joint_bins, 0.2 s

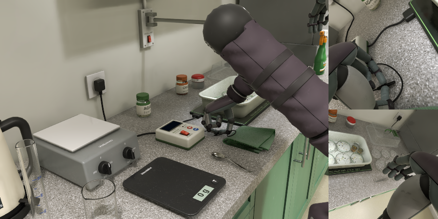R joints -41 14 1 96 -45 59 55, 565 -9 319, 0 0 -100, 100 0 0, 114, tips 15 -24 137, 21 109 141, 4 109 141, -13 110 136, -28 111 118. L joints 43 33 48 125 -97 73 123, 561 325 0, -8 5 -100, -52 -85 0, 0, tips 17 -32 121, 17 -51 122, 7 -35 70, -9 -34 62, -22 -33 56. Torso joints 513. Camera -390 622 499, 92 -12 -37, -14 -99 -4

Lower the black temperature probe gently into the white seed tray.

128 128 128 128 128 128 128 255 128 128 128 128 128 128 128 128 128 128 128 128 128 128 128 123 121 132 123 136 131 110 0 128 128 128 128 129 128 128 127 127 128 128 127 127 128 127 128
